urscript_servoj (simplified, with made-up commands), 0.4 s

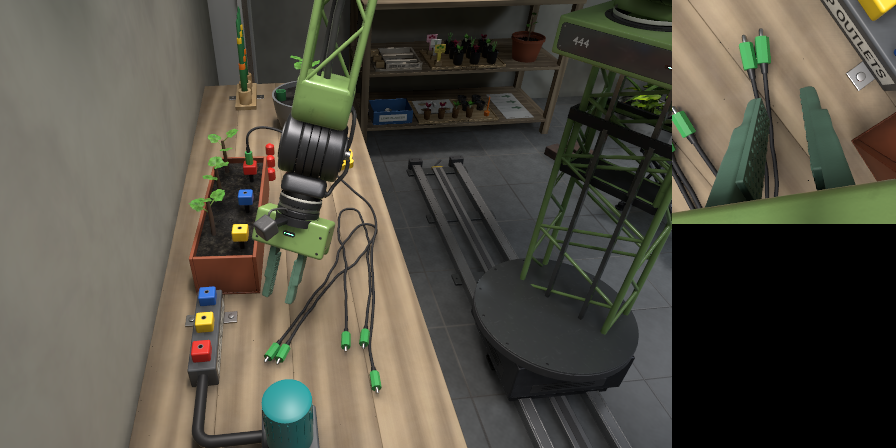R joints 4 63 101 127 15 13, 966 -19 65, 42 18 -89, 58 -81 12, 26. Torso joints 883. Base. Camera 1237 485 646, -48 -63 -61, -80 60 0
servoj([0.0767, 1.1070, 1.7629, 2.2182, 0.2633, 0.2305])
rq_move(190)
set_torso([0.883])
set_base([0.000, 0.000, 0.0000])

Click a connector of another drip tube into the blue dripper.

servoj([0.0832, 1.1413, 1.7651, 2.3262, 0.4133, 0.2804])
rq_move(189)
set_base([0.000, 0.000, 0.0002])
